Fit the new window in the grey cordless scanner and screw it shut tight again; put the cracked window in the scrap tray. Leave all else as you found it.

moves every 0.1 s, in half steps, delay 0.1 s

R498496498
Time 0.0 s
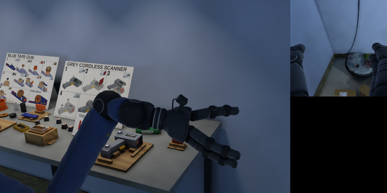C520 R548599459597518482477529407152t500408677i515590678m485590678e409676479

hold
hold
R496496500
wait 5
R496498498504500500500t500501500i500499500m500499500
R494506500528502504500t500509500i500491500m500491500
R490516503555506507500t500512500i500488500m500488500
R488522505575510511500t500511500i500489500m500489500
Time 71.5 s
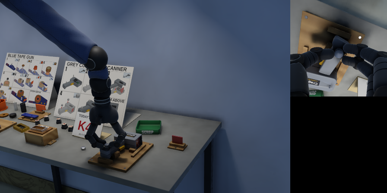C520 R451656554500600500402501520015t500480659i515518660m485518660e370495552

R498496498500498500500t500497500i500495500m500495500
Ri500495500m500495500
R498498496500498500500i500495500m500495500
R500498496500496500500i500499500m500495500
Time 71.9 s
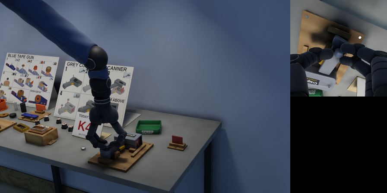C520 R451656555500600500402500519012t500477659i515512660m485512660e370495552

R500496498500486500500t500504499i500500499m500499499
R500496498500472500500t500506498i500499498m500499498
R500496498500444500500t500507497i500497498m500497497e495518510
R500496498500416500500
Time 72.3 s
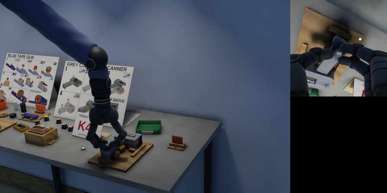C520 R451656554500600500400500508009t500479658i515511660m485510660e369496552

R498496498500404498500t500505498i500495498m500495498e485530515
R498496498500402498500
R498496496500402500500
R498496496500404500500t500505498e491532515
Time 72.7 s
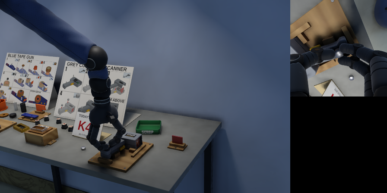C520 R452656554501600500416501445006t500481658i515510659m485509660e365500555

R498498498500404500500
R500496498500402500500
R498496498500402500500e493530512
R500498498500402500500
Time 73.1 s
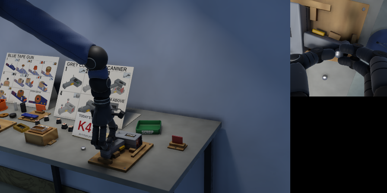C520 R451656554501600500473500404006t500481658i515510660m485509660e361507557

R500496498500400500500e495528510
R498496498500400500500
R498498498500402500500
R498498498500402500500e497530512
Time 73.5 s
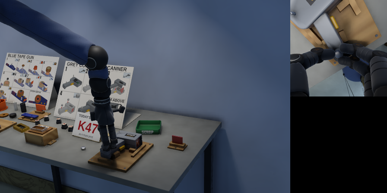C520 R452656554501600500543500410006t500481658i515510660m485509660e358512559

R500496496500402500500
R500496496500404500500
R500498498500402500500e497528510
R498498498500402500500
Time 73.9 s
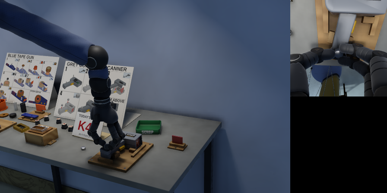C520 R452656554501600500592499461006t500481658i515510659m485509660e355518561

R500496498500402500500
R498498498500402500500e499526508
R498498498500402500500
R498496498500402500500
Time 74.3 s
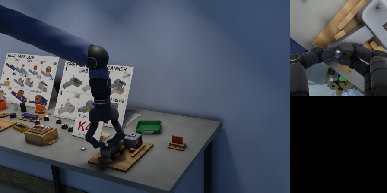C520 R452656554501600500595499532006t500481658i515510659m485509660e353522562

R500496498500408500500e499526508
R500496498500442500500
R500496496500480500500
R500492496
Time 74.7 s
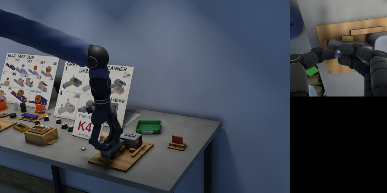C520 R451656555500600501560499580006t500481658i515510659m485509660e352526563

R498490498500500500500t500504499i500497499m500497499
R498488498
R498488498
R500490498
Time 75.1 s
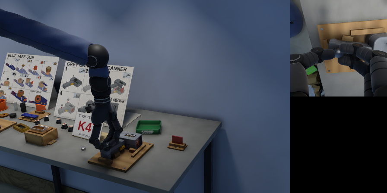C520 R451654554500600500559499581006t500481658i515510660m485509660e351526563

hold
hold
hold
R498476498
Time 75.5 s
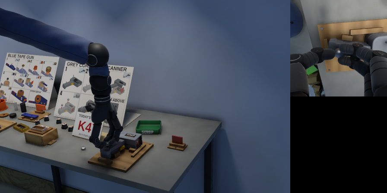C520 R452654555500600500559499581006t500481659i515510660m485509660e351525563

R492456503
R473450522500494500500
R451458543500490500500e451478481
R434478560500488500500e439490482
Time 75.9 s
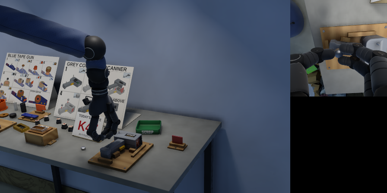C520 R448646558500600500557499582006t500481659i515510660m485509660e348521561

R430498565500486500500e437506486
R437526556500488500500e452528495
R453552543500490500500e472544506
R473570522e491554515
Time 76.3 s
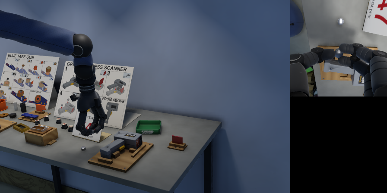C520 R435648570501600500549500587006t500481659i515510660m485509660e334521557

R489576509t500505497i500496498e507558520
R498572498i500495498m500496498e511554519
R498562496
R498544496
